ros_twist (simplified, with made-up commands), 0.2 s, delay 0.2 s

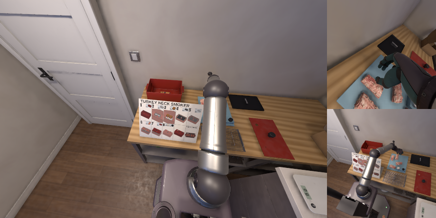R 759 -198 99, 14 4 -99, 28 -96 0, 28, tips 15 26 124, 24 68 125, 6 68 125, -10 40 66, -22 39 59. Base. Camera 18 163 792, 60 8 -80, 13 -99 0

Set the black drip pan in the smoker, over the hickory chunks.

twist: {linear: {x: -0.004, y: -0.101, z: -0.021}, angular: {x: 0.01, y: -0.03, z: -0.31}}
gripper: {position: 0.028}
thumb: {thumb_x: 0.000, thumb_y: 0.000, thumb_z: 0.000}
index: {index_x: 0.000, index_y: 0.000, index_z: 0.000}
middle: {middle_x: 0.000, middle_y: 0.000, middle_z: 0.000}
ring: {ring_x: 0.000, ring_y: 0.000, ring_z: 0.000}
little: {little_x: 0.000, little_y: 0.000, little_z: 0.000}
cmd_vel: {linear: {x: 0.000, y: 0.000}, angular: {z: 0.00}}
